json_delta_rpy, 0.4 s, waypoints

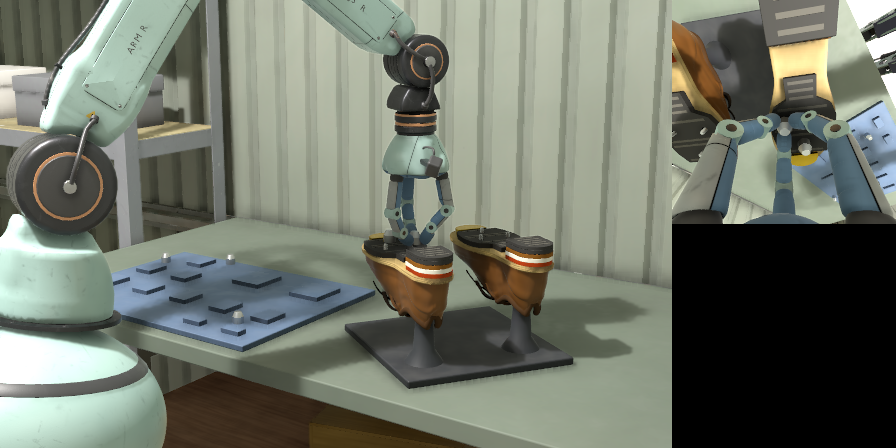R 404 -233 952, 0 0 -100, -32 95 0, 13, tips 0 -13 146, 13 7 146, -13 8 146. Base. Camera -780 -982 1295, 78 59 -23, 60 -80 -1

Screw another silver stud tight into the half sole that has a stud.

{"arm": {"position": {"x": -0.3, "y": 0.1, "z": 0.0}, "rotation": {"roll": 0.0, "pitch": 0.0, "yaw": -51.0}, "grip": 0.00, "thumb": {"thumb_x": 0.0, "thumb_y": 6.5, "thumb_z": -2.8}, "index": {"index_x": -9.9, "index_y": -4.3, "index_z": -5.0}, "middle": {"middle_x": 10.9, "middle_y": -6.0, "middle_z": -5.9}}, "base": {"forward": 0.0, "left": -0.3, "turn_left": 0.0}}
